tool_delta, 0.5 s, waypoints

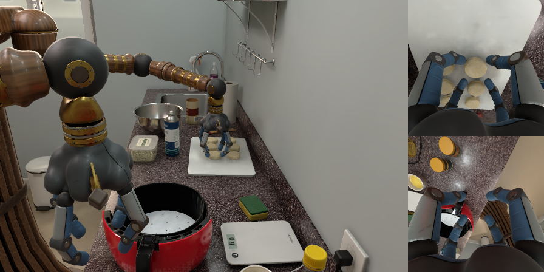R -168 368 420, 0 100 0, -93 0 36, 72, tips 0 -45 179, 46 0 179, 0 46 178, -46 0 179. L 57 609 1259, 0 100 0, -62 0 -78, 72, tips 0 46 179, 46 0 179, 0 -46 179, -46 0 179. Base. Camera 1567, 1 40 92, 100 -2 0

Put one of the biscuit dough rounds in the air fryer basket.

R500500500500500500499t500500500i500500500m500500500r500500500 L500499518500499499501i500500500m500500500r500500500 B500500500
